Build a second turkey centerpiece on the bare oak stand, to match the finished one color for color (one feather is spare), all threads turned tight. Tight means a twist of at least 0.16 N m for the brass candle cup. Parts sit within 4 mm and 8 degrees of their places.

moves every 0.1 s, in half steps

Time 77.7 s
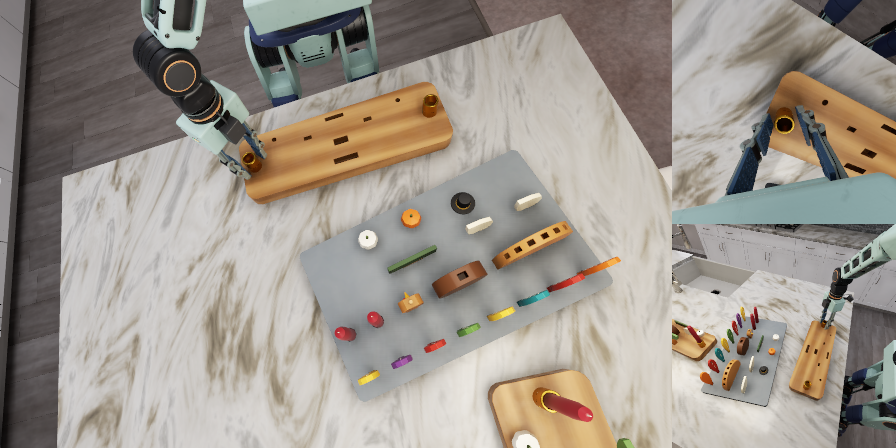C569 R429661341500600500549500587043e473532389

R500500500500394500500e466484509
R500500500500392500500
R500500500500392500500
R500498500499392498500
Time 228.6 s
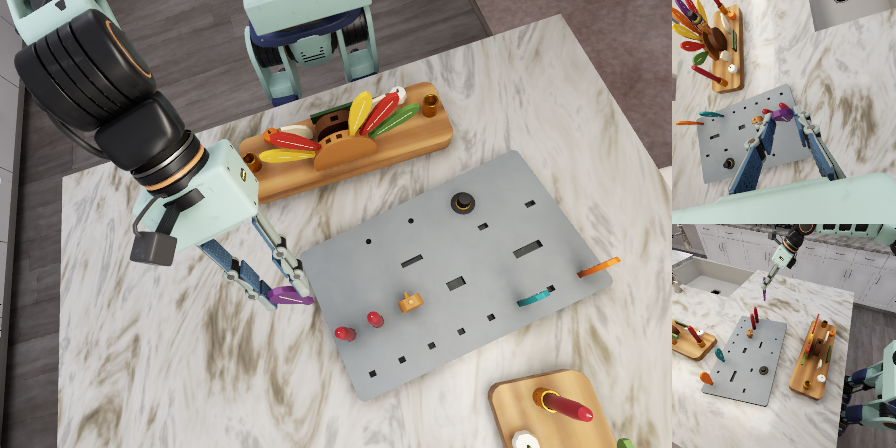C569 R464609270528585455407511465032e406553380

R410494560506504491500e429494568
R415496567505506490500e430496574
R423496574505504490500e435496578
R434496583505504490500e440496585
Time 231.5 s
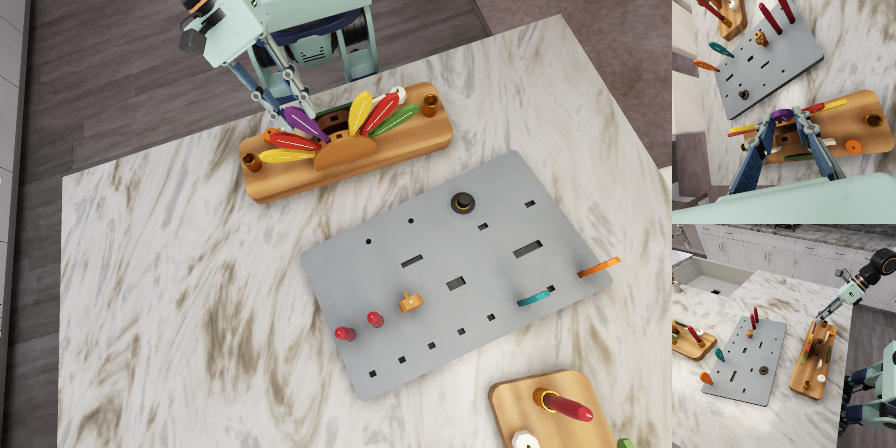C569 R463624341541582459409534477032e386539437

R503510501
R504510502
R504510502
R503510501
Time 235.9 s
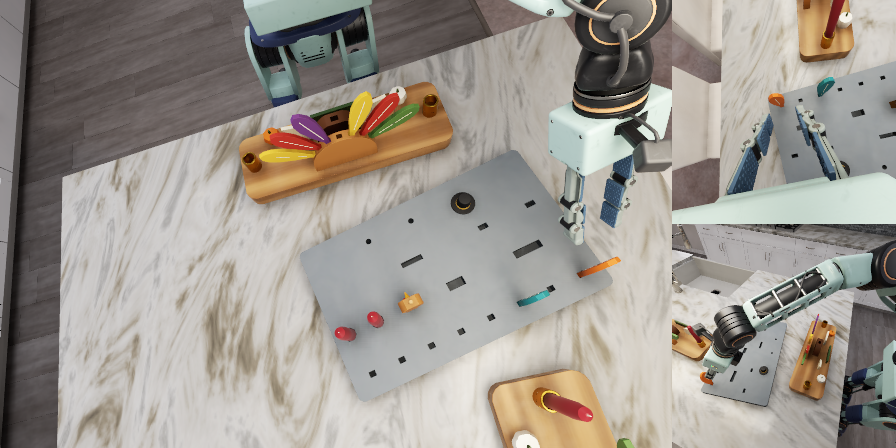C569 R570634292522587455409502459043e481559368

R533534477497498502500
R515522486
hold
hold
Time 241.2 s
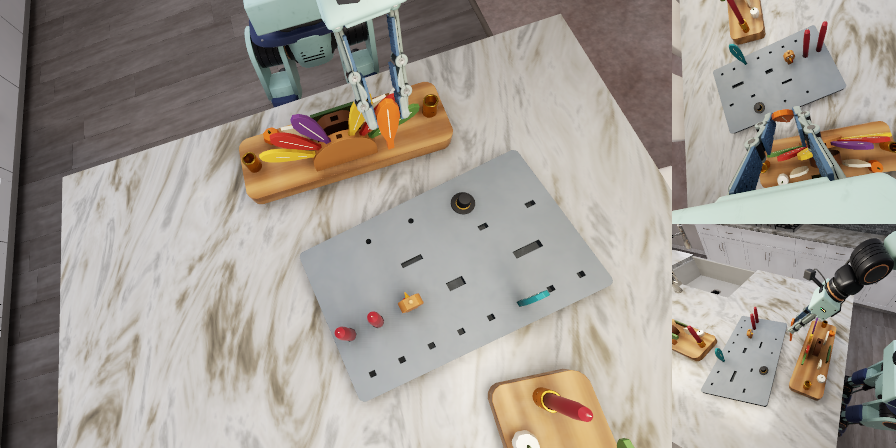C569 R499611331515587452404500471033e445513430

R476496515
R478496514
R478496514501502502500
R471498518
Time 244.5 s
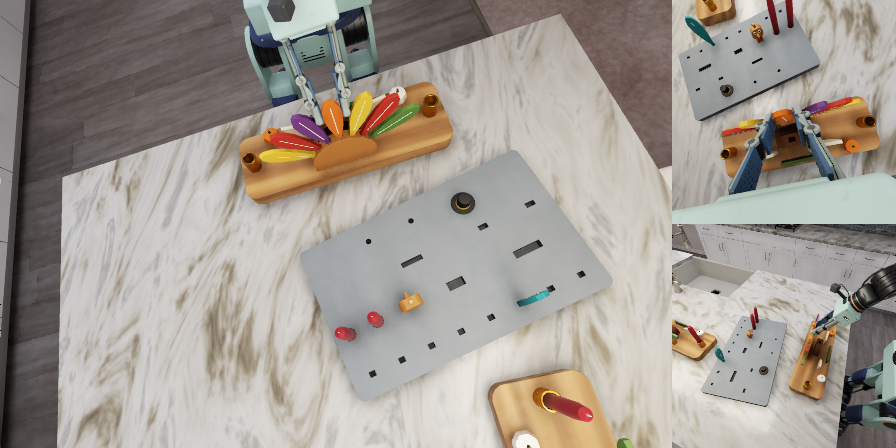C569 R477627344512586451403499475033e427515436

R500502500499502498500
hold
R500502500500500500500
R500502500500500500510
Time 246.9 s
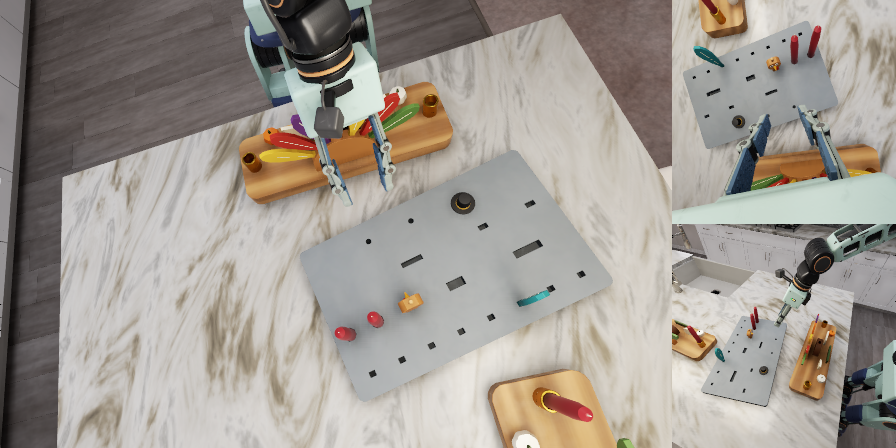C569 R492624304512593466406499466051e431529392

R534550411507494503500e522580395
R535552412507494503500e526586402
R532554412506494501500
R533556413506494501500
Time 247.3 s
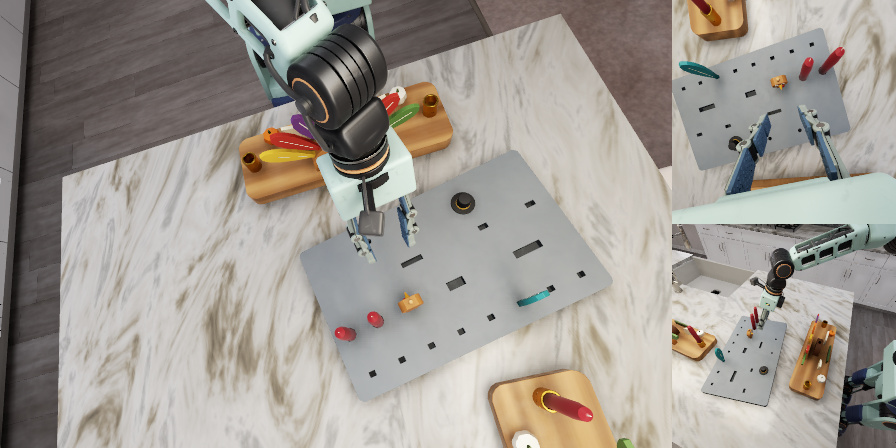C569 R499636285511596473408499462051e438548370

R531558424506494501500
R524554440503496501500
R513540461500498500500
R508526479
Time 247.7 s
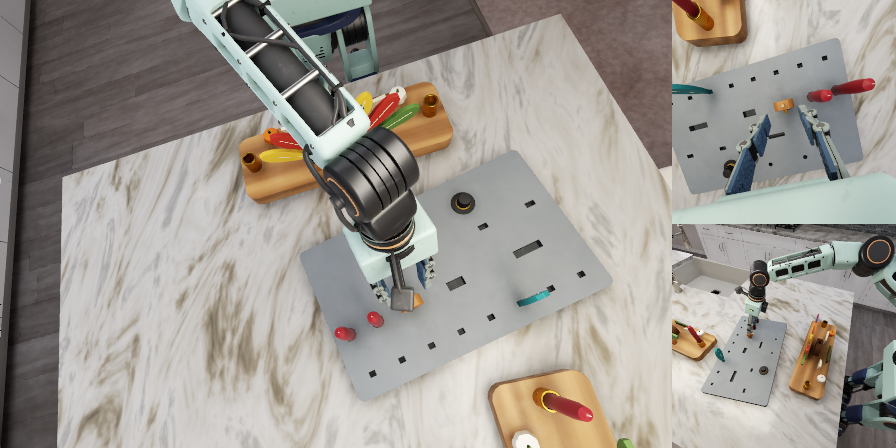C569 R504647273510597477409500458051e448564359

R503510489
R501504497
hold
hold
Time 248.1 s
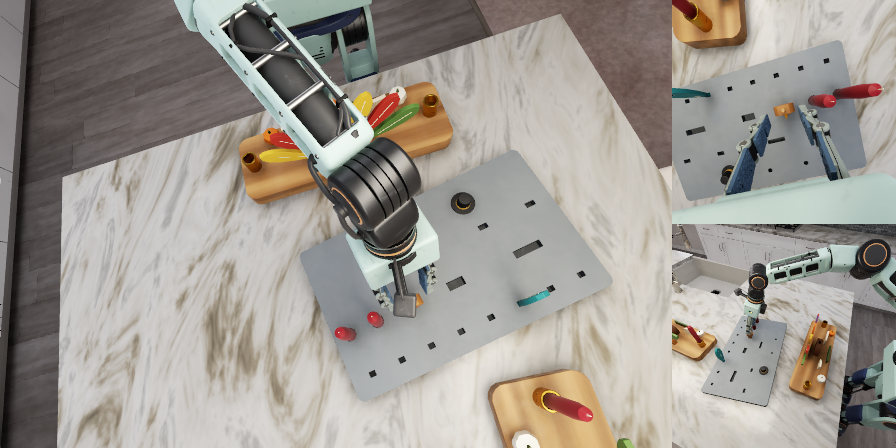C569 R505649271510597476409500459051e448565359

R501510497
R502524492
R504538488
R506544487
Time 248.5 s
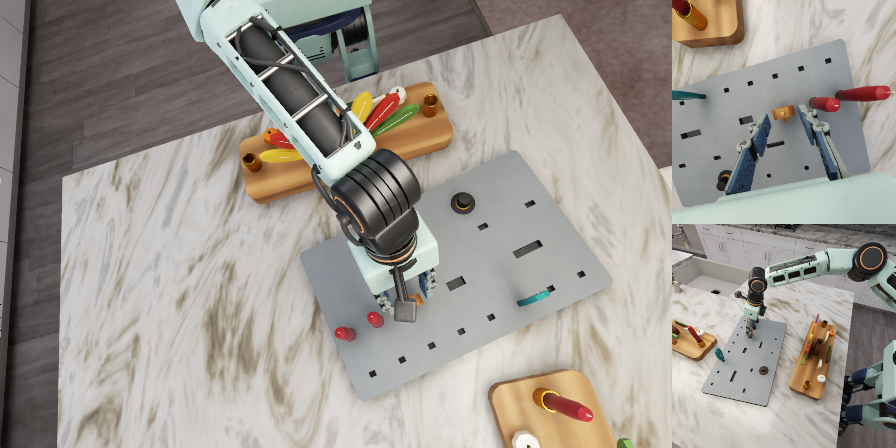C569 R505653270510597476409500458051e449568357

R506540491
R503528493
R501514497
Re493506500
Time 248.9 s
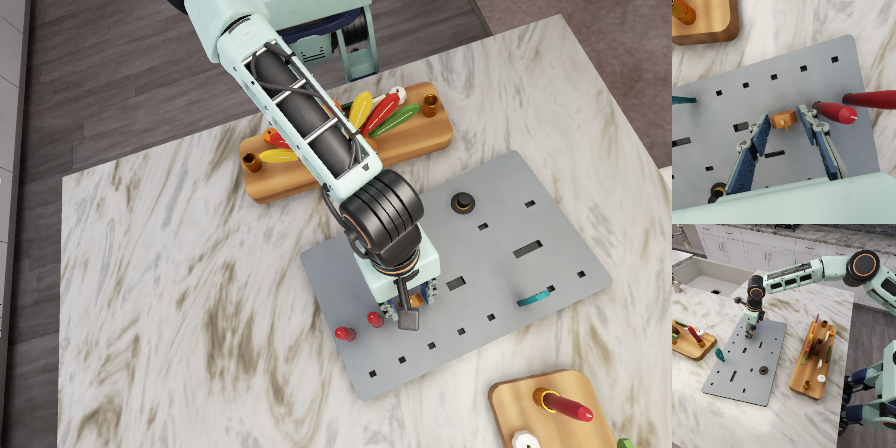C569 R506660268510597476409500459051e451572356

hold
hold
hold
R500500500500500500483
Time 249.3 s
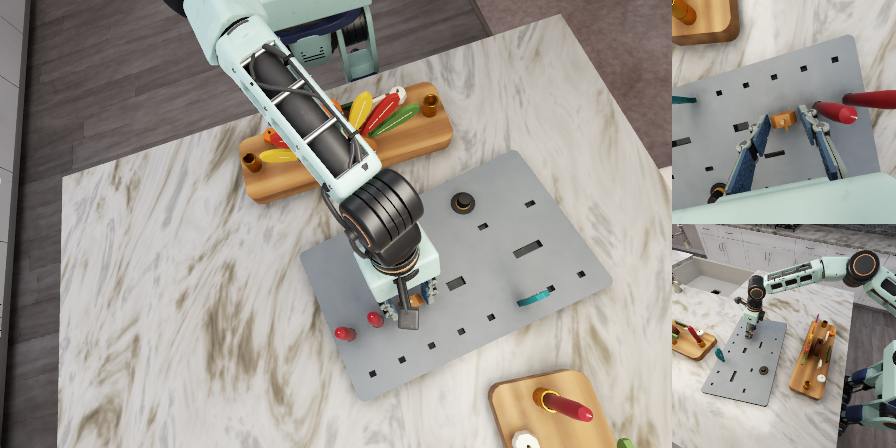C569 R506660268511597476409500459051e450573356

hold
hold
hold
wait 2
R500500500500500500493
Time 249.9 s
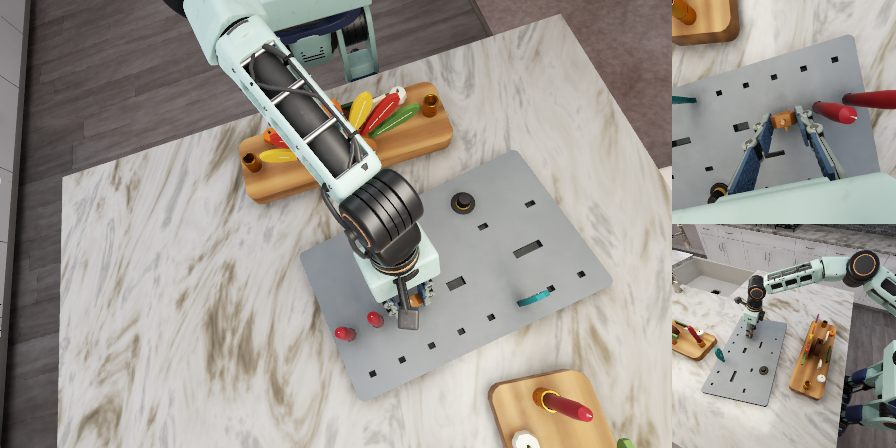C569 R506660268511597476409500459038e450573356

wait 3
R500500500500500500504
hold
hold
R500494500
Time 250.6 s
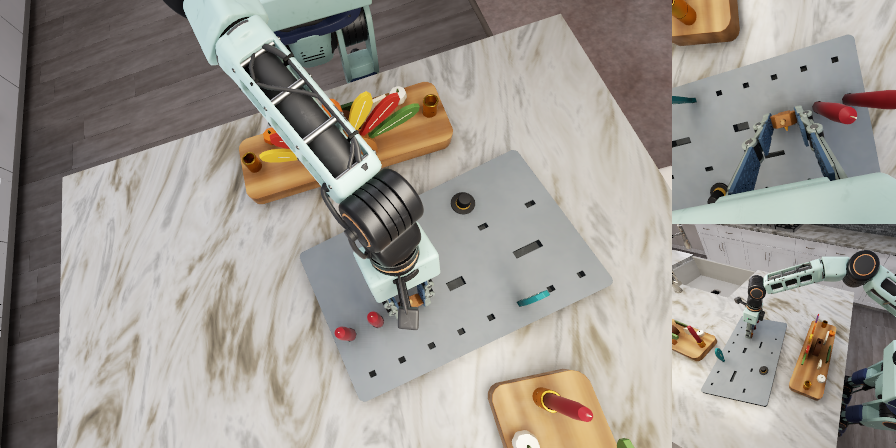C569 R506660268511597476409500459038e450573356

R500486500
R500476500
R499466503
R495454515
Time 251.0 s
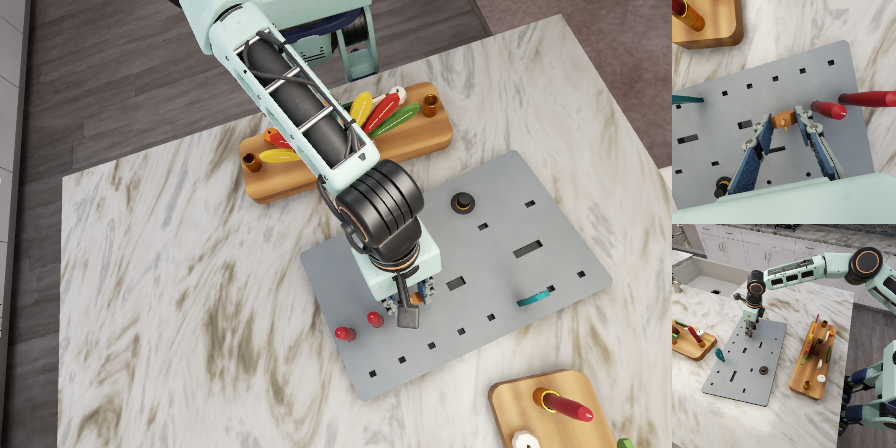C569 R506654269511596476409500459038e450570357

R490440530
R480428548500502500500
R475424565500504500500
R471426575502506499500e454422555
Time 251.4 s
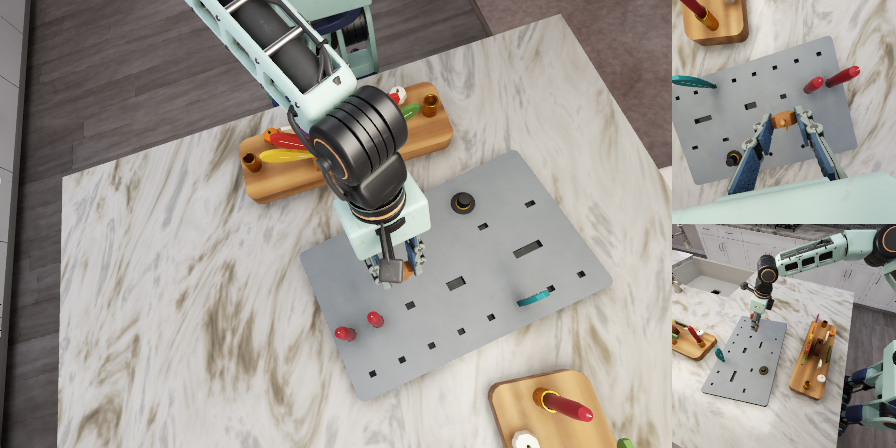C569 R501639280510596474408499461038e443555365

R471430579503506501500e456428558
R469432583503504501500
R470432584503504501500
R471434582504506500500
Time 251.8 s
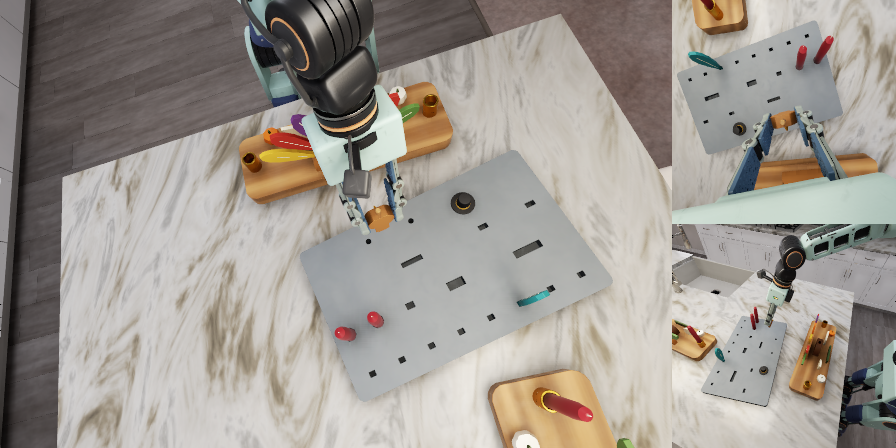C569 R495624298509596474407499464038e434538380

R470434580
R467434584503504501500e479442588
R468434586503506501500e485446594
R468436586503506501500e498448603
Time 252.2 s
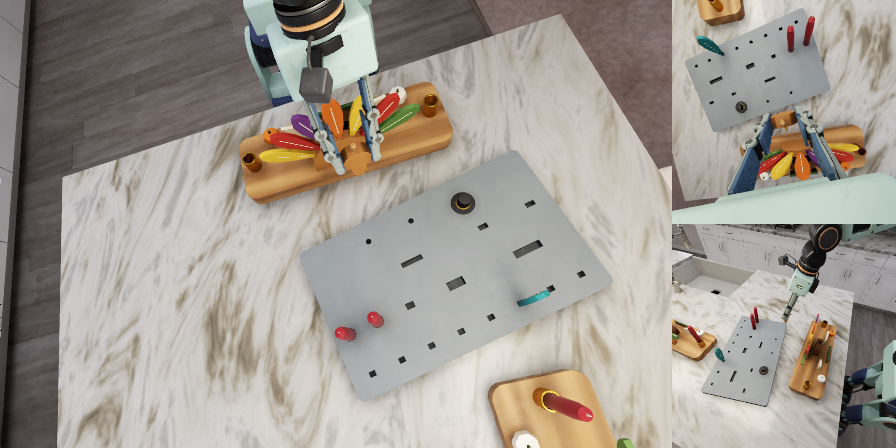C569 R488610316509596474405500468038e430525399

R469440583503504501500
R473452571503504501500
R479462560503504501500
R482468551e507484564
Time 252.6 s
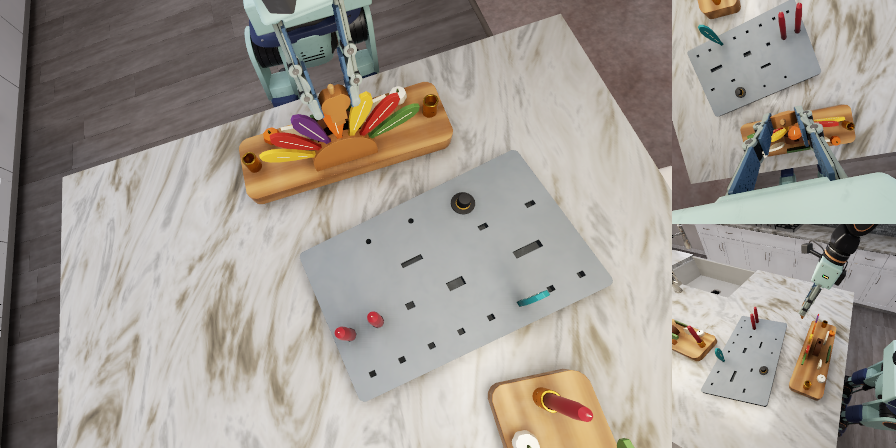C569 R483601331507596474404499471038e434516422

R481472557504502500500e464498544
R475474565504504500500e418514532
R472478572502506499500e404524531
R474514568500504500500
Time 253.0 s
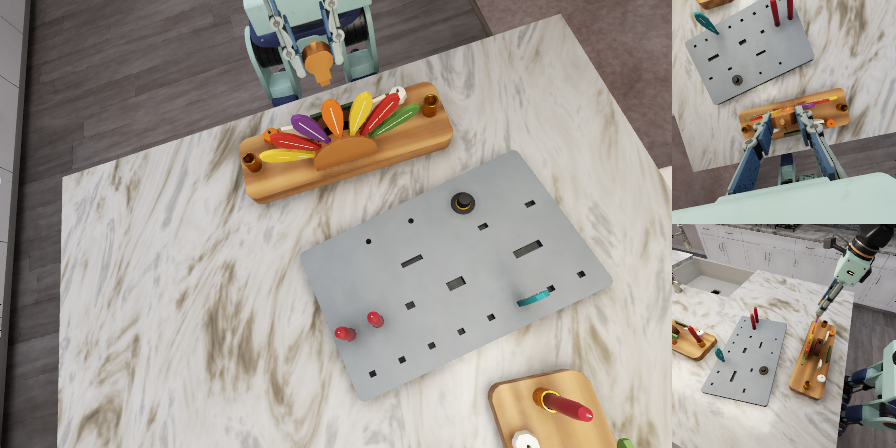C569 R478597345507596474403500474038e421518430

R479560558500502500500
R487592539
R492600521502502499500
R497598511
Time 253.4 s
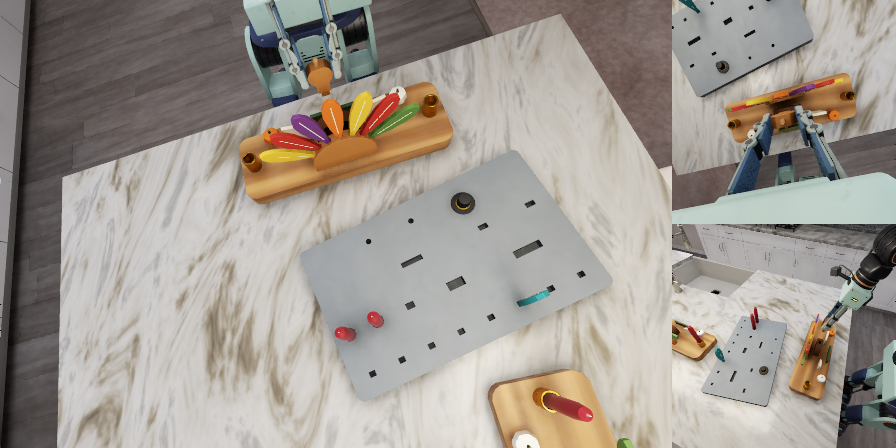C569 R475617352506597475403500475038e416520433

R500586504e540484489
R499562503
R501540502
R500520500
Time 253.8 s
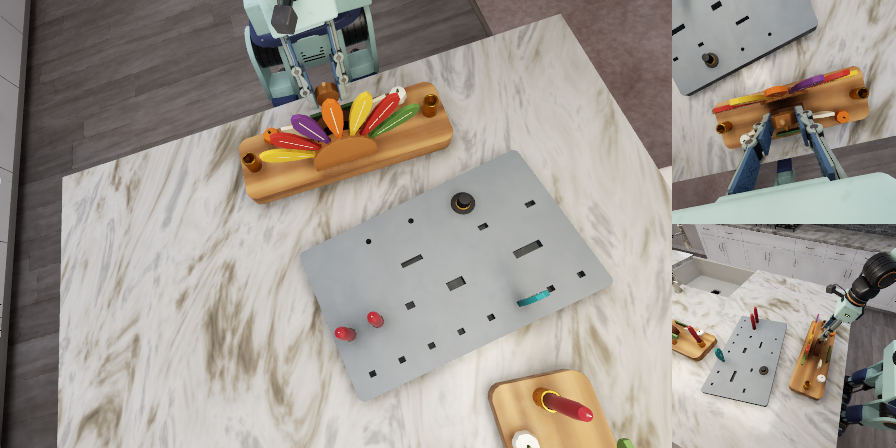C569 R475629353507597475403500475038e423517431

hold
hold
hold
R498502501
R498506501
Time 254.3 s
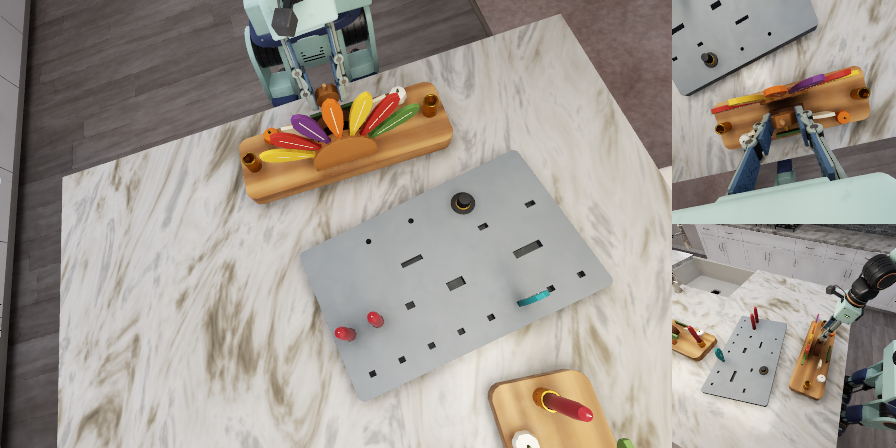C569 R475629353507597475403500475038e424517430

R500508500
R500510500499500503500
R500510500
R501510502
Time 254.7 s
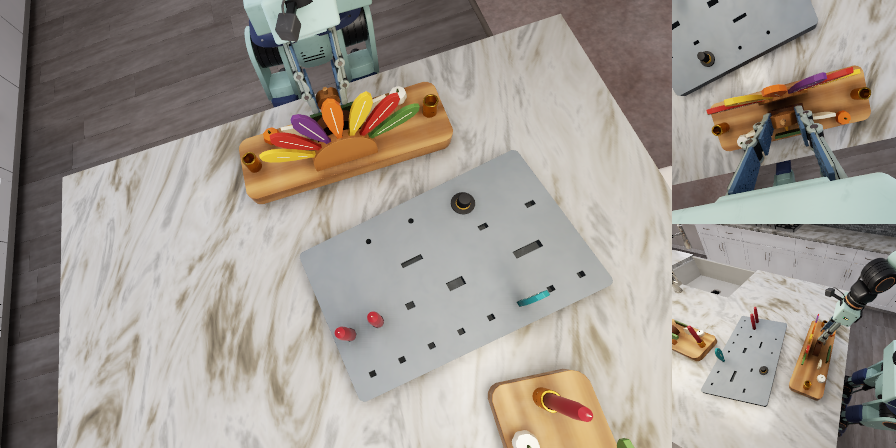C569 R475632353505597475403499475038e426516430

R500510500
R500510500
R500510500
R500510500
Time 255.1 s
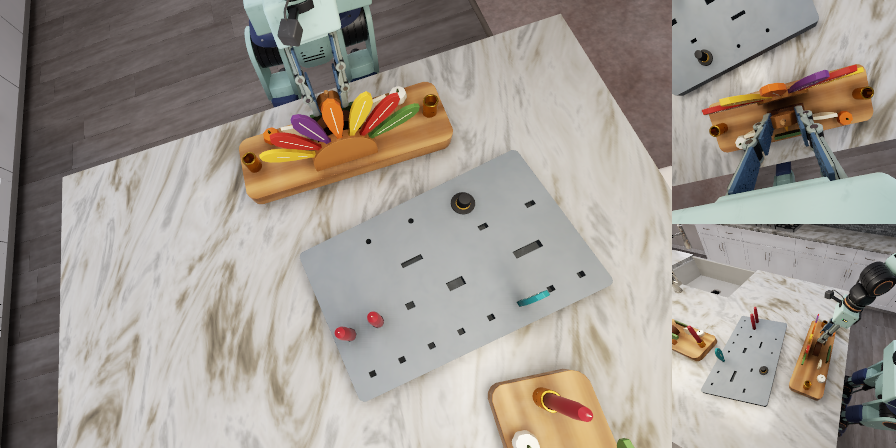C569 R475634353506597475403499475038e428516429

R500510500
R500510500
R500512500
R500512500
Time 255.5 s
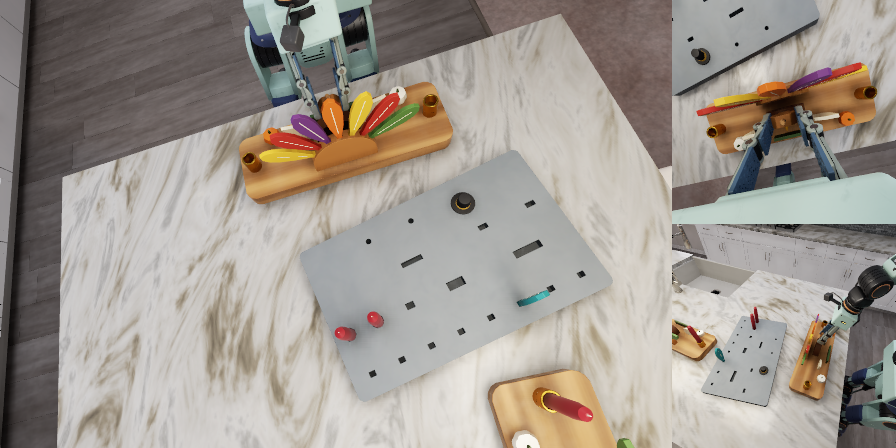C569 R475636353506597475403499475038e430515428

R500508500
hold
hold
R500500500
hold
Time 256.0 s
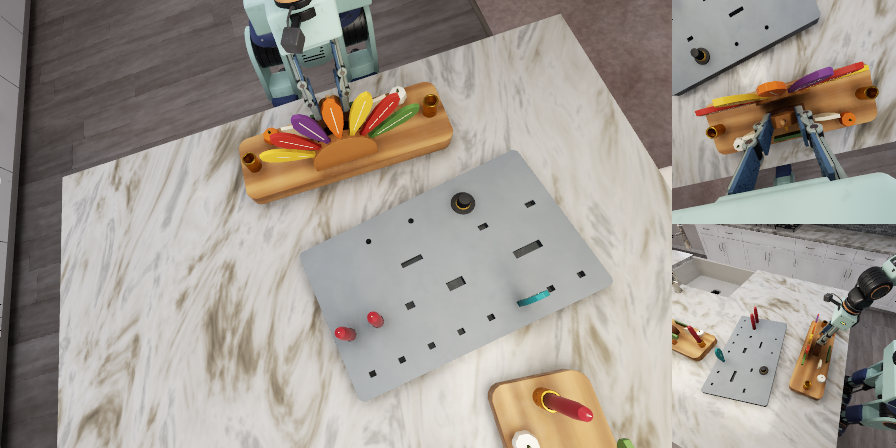C569 R475637353506597475403499475038e431515428

hold
hold
R500500500500500500510
hold
hold
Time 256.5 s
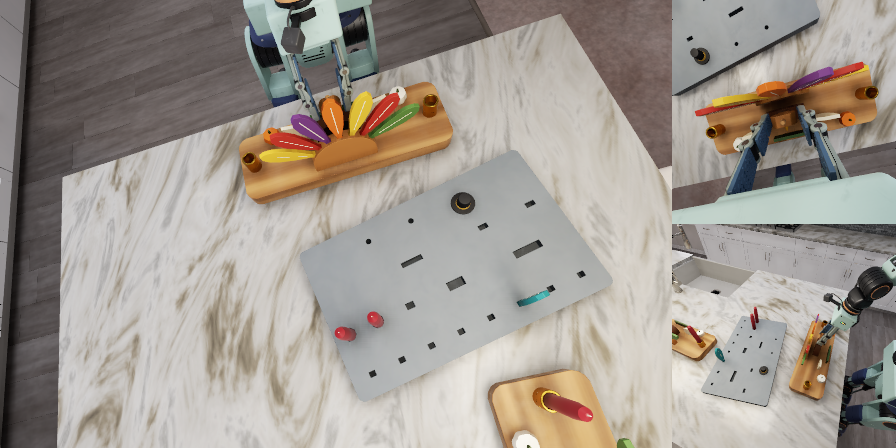C569 R475637353506597475403499475049e431515428

hold
R500496500
R500482500
R499462498
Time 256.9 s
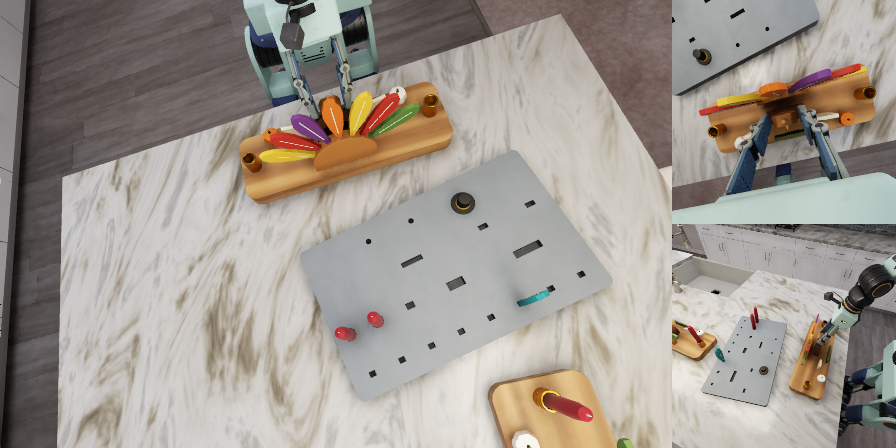C569 R475634353506597475403499475048e430516428

R499436494
R501418483503500501500
R507412462
R515426448506498501491e521496477
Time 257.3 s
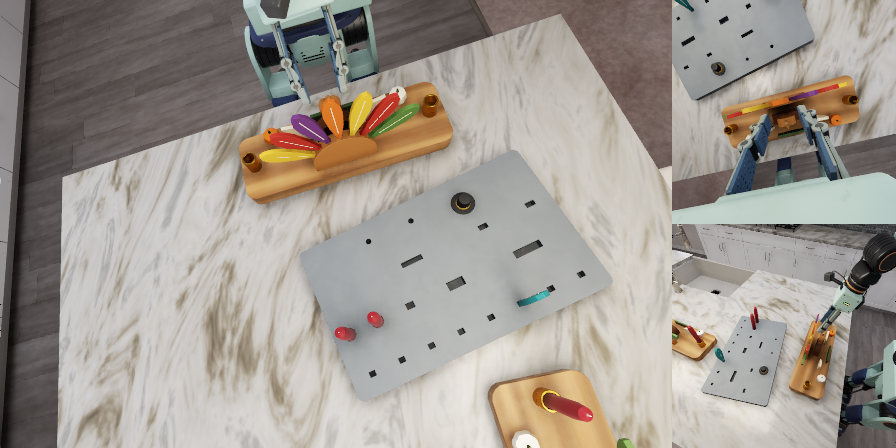C569 R476617347506597476403499475048e422518430

R519458443507496503500e556488470
R522484444504496502500e564490463
R524492443504496502500e536502447
R532498445504496502500e499520418
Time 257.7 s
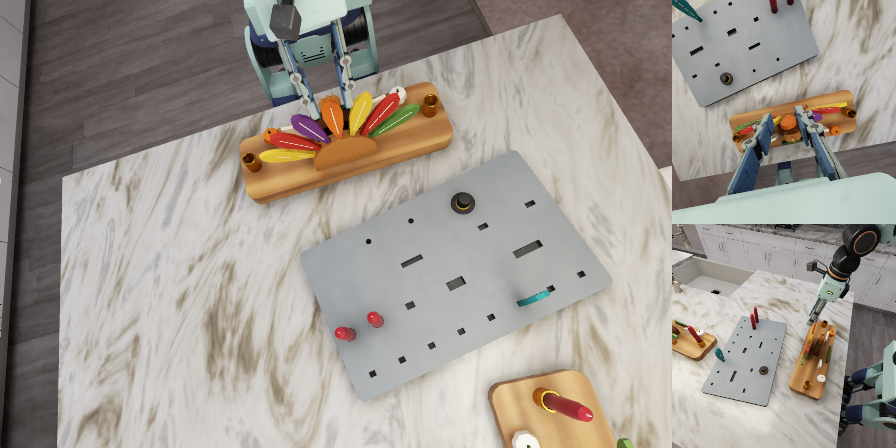C569 R480612336504598480404498472039e432516422

R548508449506494501500e490532400
R562514452507494503500e505538398
R579516456507494503500e526542397
R593520461508494502500e540548398
